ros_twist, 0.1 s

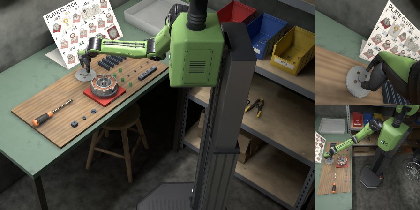R 508 -471 918, 0 0 -100, 52 -85 0, 22, tips 15 21 124, 15 72 126, 6 43 74, -10 40 66. Base. Camera 273 1277 2317, -6 -72 -69, -100 5 4

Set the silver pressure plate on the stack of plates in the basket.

twist: {linear: {x: 0.002, y: -0.008, z: -0.039}, angular: {x: 0.01, y: 0.03, z: 0.08}}
gripper: {position: 0.024}
thumb: {thumb_x: 0.000, thumb_y: 0.000, thumb_z: 0.000}
index: {index_x: 0.000, index_y: 0.000, index_z: 0.000}
middle: {middle_x: 0.000, middle_y: 0.000, middle_z: 0.000}
ring: {ring_x: 0.000, ring_y: 0.000, ring_z: 0.000}
cmd_vel: {linear: {x: 0.000, y: 0.000}, angular: {z: 0.00}}
